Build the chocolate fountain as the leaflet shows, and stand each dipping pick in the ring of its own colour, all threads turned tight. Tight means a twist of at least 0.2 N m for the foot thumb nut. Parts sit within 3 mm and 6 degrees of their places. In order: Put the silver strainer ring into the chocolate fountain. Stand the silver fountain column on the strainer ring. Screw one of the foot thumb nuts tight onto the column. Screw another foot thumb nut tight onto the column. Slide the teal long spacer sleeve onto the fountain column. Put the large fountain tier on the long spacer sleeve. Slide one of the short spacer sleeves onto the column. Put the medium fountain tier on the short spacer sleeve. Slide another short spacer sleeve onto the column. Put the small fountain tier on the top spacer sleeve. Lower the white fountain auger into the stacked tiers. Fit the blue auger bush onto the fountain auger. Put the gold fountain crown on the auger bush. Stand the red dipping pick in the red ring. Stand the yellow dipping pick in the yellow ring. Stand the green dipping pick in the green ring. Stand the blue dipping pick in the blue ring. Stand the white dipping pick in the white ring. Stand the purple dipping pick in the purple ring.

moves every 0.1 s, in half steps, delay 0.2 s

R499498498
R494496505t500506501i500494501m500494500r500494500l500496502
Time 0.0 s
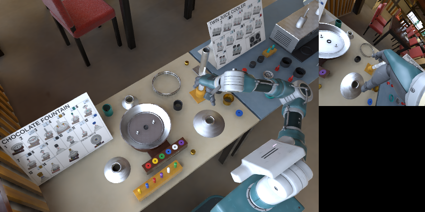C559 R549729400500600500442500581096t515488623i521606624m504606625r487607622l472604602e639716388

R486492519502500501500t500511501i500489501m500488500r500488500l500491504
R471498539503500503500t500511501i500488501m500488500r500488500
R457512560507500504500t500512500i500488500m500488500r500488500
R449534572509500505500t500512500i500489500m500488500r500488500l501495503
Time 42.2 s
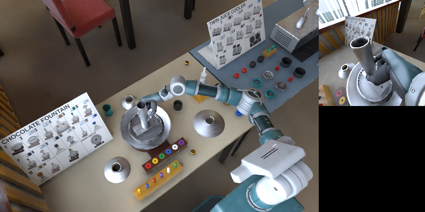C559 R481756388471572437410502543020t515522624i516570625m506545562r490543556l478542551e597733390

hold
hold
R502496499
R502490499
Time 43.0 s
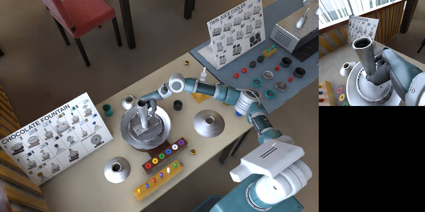C559 R482755388473572436409502541020t513522624i515569625m506545562r490543556l478542551e597732390

hold
hold
hold
hold
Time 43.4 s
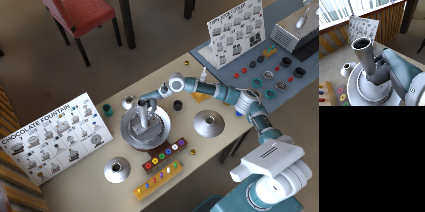C559 R482753388473572436409502541020t513522624i515569625m506545562r490543556l478542551e597732390

hold
hold
Rt507538486
hold
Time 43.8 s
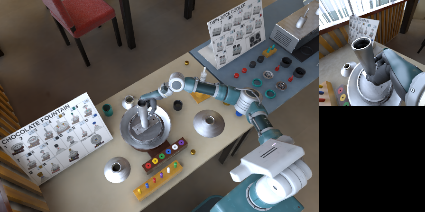C559 R481753388473572436409502541020t513522624i515569625m506545562r490543556l478542551e596732390

hold
R499498498
R499500498
R499504498
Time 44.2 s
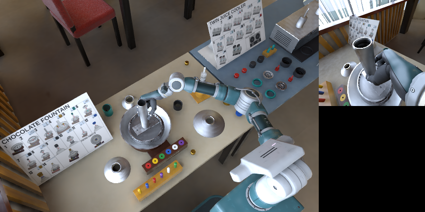C559 R481753388473572436409502541020t514522624i515569625m506545562r490543556l478542551e596732390

R499508498
R499508498
R501508498
R501508498
